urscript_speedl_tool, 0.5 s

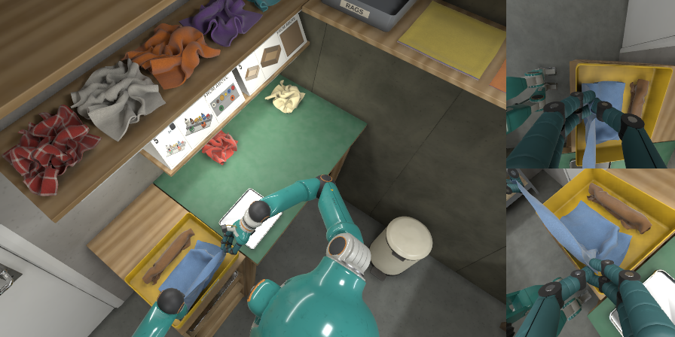R -78 1272 412, -49 83 -26, -24 16 96, 0, tips 0 -4 145, 12 6 149, -12 0 145. L -238 1258 202, -12 99 9, -78 -15 61, 0, tips 0 6 146, 12 -1 147, -12 -2 147. Base. Camera 1422, 1 86 51, 100 -1 0

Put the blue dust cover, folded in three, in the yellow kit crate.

speedl(in_tool([0.002, 0.037, 0.046, -0.03, -0.15, -0.05]), a=5) # right
rq_move(255) # right
set_thumb([0.000, 0.000, 0.000]) # right
set_index([0.000, 0.000, 0.000]) # right
set_middle([0.000, 0.000, 0.000]) # right
speedl(in_tool([0.001, 0.034, 0.048, 0.10, -0.01, 0.00]), a=5) # left
rq_move(254) # left
set_thumb([0.000, 0.000, 0.000]) # left
set_index([0.000, 0.000, 0.000]) # left
set_middle([0.000, 0.000, 0.000]) # left
set_base([0.000, 0.000, 0.000])
